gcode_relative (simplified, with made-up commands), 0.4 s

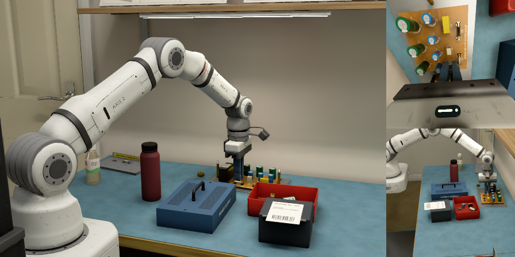R 705 -229 32, 1 -1 -100, -100 10 -1, 8. Base. Camera -681 -627 546, 90 36 -24, 37 -93 -2

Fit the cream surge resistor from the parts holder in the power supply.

G91 G1 X-0.2 Y-0.2 Z4.0 A0.0 B0.0 C0.0 S0.0
